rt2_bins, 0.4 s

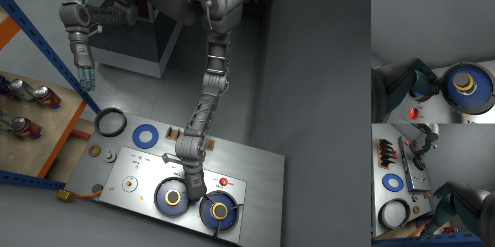R 435 -46 293, 41 2 -91, 30 94 15, 96, tips 15 -12 123, 21 106 124, 4 106 125, -13 107 122. L 424 551 176, 2 4 -100, -46 -88 -4, 0, tips 15 -40 124, 24 -53 126, 7 -54 125, -10 -43 56. Base. Camera 500 552 917, -31 -27 -91, -72 70 4

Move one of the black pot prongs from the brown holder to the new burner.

0 128 128 128 128 128 128 0 128 128 128 128 128 128 128 128 128 128 128 128 129 128 121 128 128 128 255 128 128 128 128 128 128 128 128 128 128 128 128 128 128 128
